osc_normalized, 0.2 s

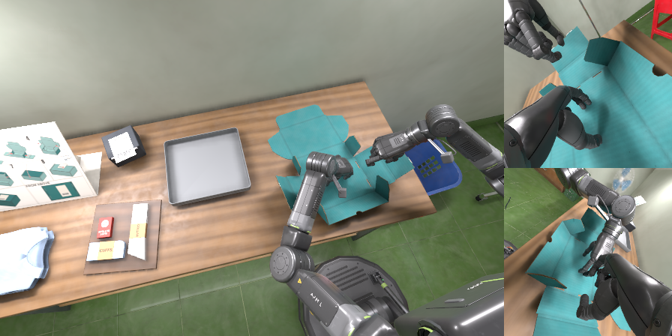R 467 -114 112, 0 0 -100, 19 98 0, 24, tips 17 19 107, 18 74 107, 6 43 70, -10 41 62, -22 40 56. L 496 5 17, 1 0 -100, -7 100 0, 62, tips 16 -7 125, 24 -85 125, 6 -83 125, -10 -41 64, -22 -40 58. Base. Camera 245 412 910, 41 -14 -90, -36 -93 -3

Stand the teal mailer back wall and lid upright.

[0.025, -0.003, 0.008, 0.000, 0.000, 0.000, 0.39, 0.000, -0.001, -0.011, 0.000, 0.000, 0.000, 0.000, 0.003, 0.006, 0.001, 0.001, 0.006, -0.003, 0.001, 0.006, 0.002, 0.002, -0.003, 0.000, 0.000, 0.000, -0.25, 0.000, 0.000, 0.000, 0.000, 0.000, 0.000, 0.000, 0.000, 0.000, 0.000, 0.000, 0.000, 0.000, 0.000, 0.000, 0.000, 0.000, 0.000]
